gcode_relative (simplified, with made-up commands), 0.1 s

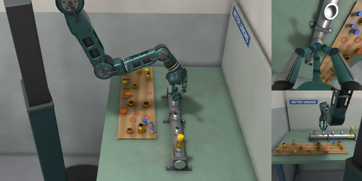R 500 -123 944, 2 -1 -100, -82 56 -2, 0, tips 0 -7 154, 6 3 152, -7 4 152. Base. Camera -158 -1288 1960, 29 75 -60, 93 -36 0

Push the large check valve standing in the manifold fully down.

G91 G1 X-5.7 Y-1.0 Z7.1 A0.2 B0.2 C-1.5 S0.0
M100 (thumb) 0.0 -6.2 1.0
M100 (index) 5.4 2.7 1.8
M100 (middle) -4.5 2.7 1.1
